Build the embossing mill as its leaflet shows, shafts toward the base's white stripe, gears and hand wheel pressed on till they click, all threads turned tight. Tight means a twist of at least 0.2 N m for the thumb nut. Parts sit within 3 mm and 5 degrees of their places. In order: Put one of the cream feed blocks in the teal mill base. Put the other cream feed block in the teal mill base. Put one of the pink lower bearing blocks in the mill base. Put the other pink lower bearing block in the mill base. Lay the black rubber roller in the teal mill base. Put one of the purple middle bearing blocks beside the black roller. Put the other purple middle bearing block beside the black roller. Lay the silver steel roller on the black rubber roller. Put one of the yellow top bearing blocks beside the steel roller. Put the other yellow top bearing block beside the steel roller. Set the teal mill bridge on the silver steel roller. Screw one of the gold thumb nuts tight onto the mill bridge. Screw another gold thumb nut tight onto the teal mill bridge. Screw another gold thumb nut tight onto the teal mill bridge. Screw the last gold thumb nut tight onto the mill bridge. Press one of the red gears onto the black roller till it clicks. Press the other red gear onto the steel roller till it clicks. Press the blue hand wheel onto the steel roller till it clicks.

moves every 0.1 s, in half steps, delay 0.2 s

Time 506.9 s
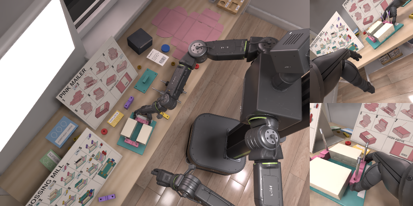C567 R489787344479586453408499539070t513500604i521583605m505583605r492536547l482535543e559728417 L517762270500600500593500464081t513510603i520412604m506411605r491466556l482467550e604710225

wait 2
Rt501520500i499486502m499489500
Rt500509501i499494501m500495500
Rt500499500i500501500m500501500
hold
Rt500499500i500501500m500502500
Rt500499500i500502500m500502500
Rt500497500i500503500m500504500
Rt500492499i499505499r500498502l500500502
Rr500497503l500499503
R503498501t500496500i499501500r500498506l500498505
Ri500499501l500499503
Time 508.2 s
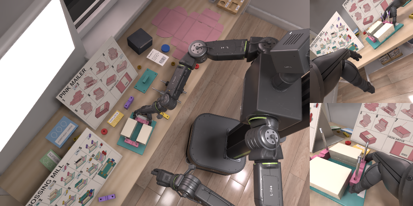C567 R489787344479586453408499539080t513494604i521589604m506588605r492536548l482535543e559728417 L517762270500600500593500464081t513510603i520412604m506411605r491466556l482467550e604710225

Ri500497501r500500503l500500503
Rr500500502
Rt500501501r500500502
Ri500498501l501500501
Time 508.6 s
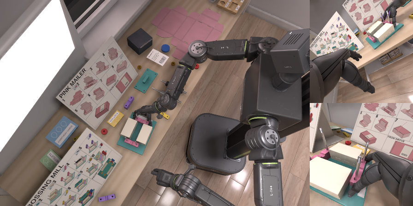C567 R489787344479586453408499539080t513489603i520589604m506589605r492534553l482533548e559728417 L517762270500600500593500464081t513510603i520412604m506411605r491466556l482467550e604710225

Rl501499501
Rl500500501
Rl500500501
Ri500497501
hold
L503498503t500495501i500503501m500501500
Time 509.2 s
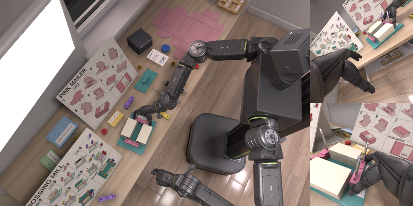C567 R489787344479586453408499539080t513490604i520589604m506589605r492534555l482533550e559728417 L517762270500600500593500464081t513510603i520412604m506411605r491466556l482467550e604710225

R506478504 L505500524500508500500t500488501i500510501m500507500
R509452511 L509504553500520500500t500484501i500514501m500511500
R514426523 L511508591500534500500t500487500i500512500m500511500
R517414536502498499500i500501500e500446552 L514510619500544500500t500494500i500510500m500512500
R528428569510494498500e509440574 L518512640500552500500t500495500i500504500m500506500
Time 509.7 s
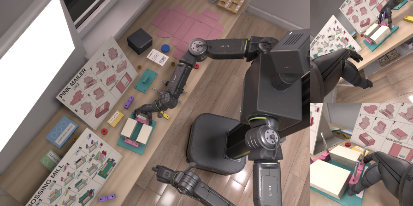C567 R490782345479586453408499539080t513490603i520587605m505589605r492534555l482533550e559726418 L518763276500600500590500457062t513497604i520424606m506420605r491466556l482467550e602710225

R540450603517488495500e522440595 L521514647500556500500i500503500m500505500
R550468627524484495500e536446610 L522514649500558500500t500495500i499500500m500501500
R553476636525480492500e548448612 L521514651500558500500t500490499i499503499m500503499r500500499l500500499
R557480639527480491500e557448607 L521514651503556501500t500499500i500501500m500501500r501500500l500499500
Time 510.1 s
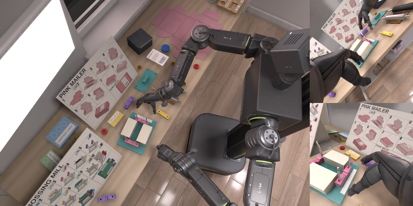C567 R495771358482589458406498535080t513490604i520587605m505589605r492534555l482533550e560717431 L520765299500600499573500431048t513490604i520430606m506429606r491466556l482467550e588707228

R557482639527480491500e562444600 L520514650503556501500t500503500m500502500r500500501l500500501
R557482639527482493500e570448592 L520514650502556499500r500500501l500500501
R557482639527482493500e579454589 L520516650500558500500
R557482639527480493500e585458580 L521514651502558499500e386494618
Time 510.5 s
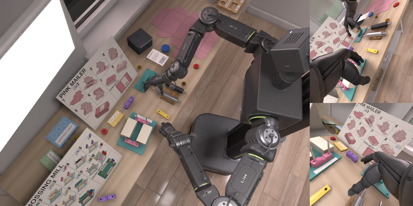C567 R505767383490595471403497523080t513490604i520587605m505589605r492534555l482533550e570708450 L523768326500600499545500411044t513488604i520431605m506431605r492466556l482467550e566703238

R557484639527480491500e590462573 L521514651503556501500e397500629
R555482635527482491500e591466564 L520512650503556501500
R553482630525482492500e593474557 L520514650501556502500
R545486609521484494500e581482545 L520514650503556501500
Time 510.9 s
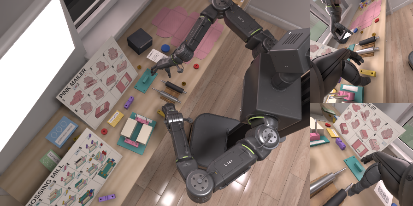C567 R515765407495599486401497512080t513490604i520587605m505589605r492534555l482533550e585700465 L527771352500600499511499401046t513490604i520431606m506431605r492466556l482467550e545702258

R535488585517488495500 L518514650503556501500
R523494551 L519514646503556501500
R512496523506498498500 L518514640503554501500
L516518612503544501500
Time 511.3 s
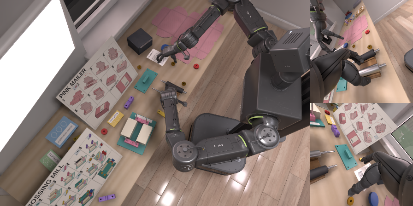C567 R522762426499600498400499503080t513490604i520587605m505589605r492534555l482533550e600697474 L530774379500600499476499403046t513490604i520431606m506431605r492466556l482467550e533706284

L513526579503530501500
L508522542503516501500
hold
hold
